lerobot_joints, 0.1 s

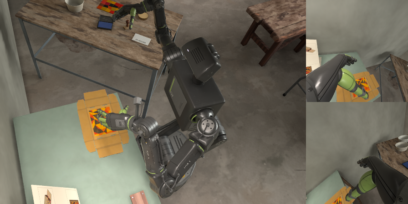R joints -25 60 99 126 94 -98 79, 266 -459 399, 65 56 -52, 63 -77 -5, 96, tips 15 -12 123, 21 106 124, 4 103 125, -13 105 122, -28 104 102. L joints 70 32 -27 117 76 -90 85, 436 44 383, -11 -78 -62, -99 7 9, 96, tips 15 12 123, 21 -106 124, 4 -106 125, -13 -107 122, -28 -104 102. Torso joints 382. Base. Camera 601 602 1371, -29 -47 -83, -94 32 15
{"right_j1.pos": -25.5, "right_j2.pos": 60.3, "right_j3.pos": 98.8, "right_j4.pos": 126.1, "right_j5.pos": 94.3, "right_j6.pos": -98.1, "right_j7.pos": 79.3, "right_grip.pos": 100, "right_thumb_x.pos": 15.0, "right_thumb_y.pos": -12.0, "right_thumb_z.pos": 123.1, "right_index_x.pos": 20.7, "right_index_y.pos": 105.6, "right_index_z.pos": 124.2, "right_middle_x.pos": 4.0, "right_middle_y.pos": 102.8, "right_middle_z.pos": 125.5, "right_ring_x.pos": -12.5, "right_ring_y.pos": 105.2, "right_ring_z.pos": 121.9, "right_little_x.pos": -28.1, "right_little_y.pos": 104.1, "right_little_z.pos": 102.4, "left_j1.pos": 70.1, "left_j2.pos": 31.8, "left_j3.pos": -26.9, "left_j4.pos": 117.4, "left_j5.pos": 75.9, "left_j6.pos": -90.1, "left_j7.pos": 85.2, "left_grip.pos": 100, "left_thumb_x.pos": 15.0, "left_thumb_y.pos": 12.0, "left_thumb_z.pos": 123.1, "left_index_x.pos": 21.1, "left_index_y.pos": -105.6, "left_index_z.pos": 124.2, "left_middle_x.pos": 4.0, "left_middle_y.pos": -106.2, "left_middle_z.pos": 125.3, "left_ring_x.pos": -12.6, "left_ring_y.pos": -106.9, "left_ring_z.pos": 121.5, "left_little_x.pos": -28.1, "left_little_y.pos": -104.4, "left_little_z.pos": 102.2, "t1.pos": 381.6, "forward.pos": 0.0, "left.pos": 0.0, "turn_left.pos": 0.0}

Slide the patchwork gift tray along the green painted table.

{"right_j1.pos": -25.5, "right_j2.pos": 60.3, "right_j3.pos": 98.8, "right_j4.pos": 126.1, "right_j5.pos": 94.3, "right_j6.pos": -98.1, "right_j7.pos": 79.3, "right_grip.pos": 78, "right_thumb_x.pos": 14.9, "right_thumb_y.pos": -12.0, "right_thumb_z.pos": 123.1, "right_index_x.pos": 15.7, "right_index_y.pos": 105.6, "right_index_z.pos": 124.2, "right_middle_x.pos": 5.0, "right_middle_y.pos": 47.8, "right_middle_z.pos": 90.5, "right_ring_x.pos": -10.5, "right_ring_y.pos": 42.2, "right_ring_z.pos": 92.8, "right_little_x.pos": -23.1, "right_little_y.pos": 52.1, "right_little_z.pos": 100.4, "left_j1.pos": 70.2, "left_j2.pos": 31.8, "left_j3.pos": -26.9, "left_j4.pos": 117.3, "left_j5.pos": 75.9, "left_j6.pos": -90.1, "left_j7.pos": 85.2, "left_grip.pos": 100, "left_thumb_x.pos": 15.0, "left_thumb_y.pos": 12.0, "left_thumb_z.pos": 123.1, "left_index_x.pos": 21.1, "left_index_y.pos": -105.6, "left_index_z.pos": 124.2, "left_middle_x.pos": 4.0, "left_middle_y.pos": -106.2, "left_middle_z.pos": 125.3, "left_ring_x.pos": -12.6, "left_ring_y.pos": -106.9, "left_ring_z.pos": 121.5, "left_little_x.pos": -28.2, "left_little_y.pos": -104.4, "left_little_z.pos": 102.2, "t1.pos": 381.6, "forward.pos": -0.1, "left.pos": 0.0, "turn_left.pos": 0.0}
